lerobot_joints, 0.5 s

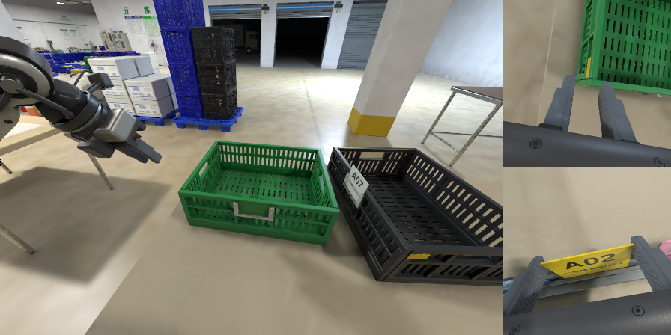R joints 69 82 -95 30 -23 54 -74, 400 -760 86, 72 -2 -69, -3 -100 0, 89. L joints 50 69 -18 126 -97 97 42, 414 291 249, 49 -18 -85, -9 -98 15, 26. Torso joints 386. Base. Head 9 36. Camera 127 14 455, 80 13 -58, 16 -99 0
{"right_j1.pos": 69.5, "right_j2.pos": 82.2, "right_j3.pos": -94.9, "right_j4.pos": 29.5, "right_j5.pos": -23.3, "right_j6.pos": 53.9, "right_j7.pos": -74.0, "right_grip.pos": 81, "left_j1.pos": 49.7, "left_j2.pos": 69.1, "left_j3.pos": -18.4, "left_j4.pos": 125.8, "left_j5.pos": -96.9, "left_j6.pos": 96.7, "left_j7.pos": 42.3, "left_grip.pos": 24, "t1.pos": 385.9, "forward.pos": 0.0, "left.pos": 0.0, "turn_left.pos": 0.0, "pan.pos": 9.3, "tilt.pos": 35.5}

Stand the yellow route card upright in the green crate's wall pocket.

{"right_j1.pos": 86.4, "right_j2.pos": 92.4, "right_j3.pos": -84.2, "right_j4.pos": 42.0, "right_j5.pos": -54.3, "right_j6.pos": 62.9, "right_j7.pos": -57.1, "right_grip.pos": 79, "left_j1.pos": 49.8, "left_j2.pos": 69.0, "left_j3.pos": -18.4, "left_j4.pos": 125.8, "left_j5.pos": -96.9, "left_j6.pos": 96.7, "left_j7.pos": 42.3, "left_grip.pos": 24, "t1.pos": 385.9, "forward.pos": 0.0, "left.pos": 0.0, "turn_left.pos": 0.0, "pan.pos": 9.2, "tilt.pos": 35.5}
